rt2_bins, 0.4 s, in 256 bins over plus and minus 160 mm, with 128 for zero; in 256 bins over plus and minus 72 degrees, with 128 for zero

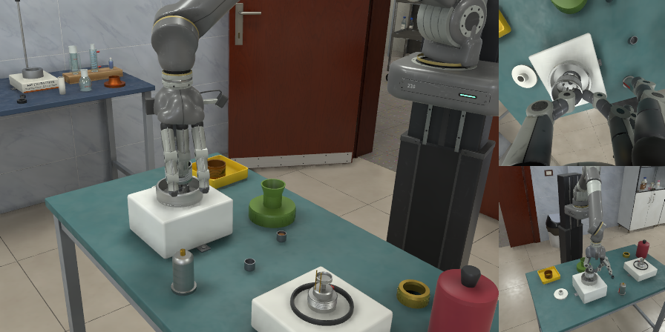R 598 -353 175, 0 0 -100, 61 79 0, 0, tips 0 -11 175, 30 96 176, 0 9 178, -30 94 176. Camera 1353 362 627, -75 -53 -40, -59 81 2

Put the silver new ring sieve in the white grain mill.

0 128 127 127 128 128 128 254 128 128 128 128 128 128 128 128 128 128 128 128
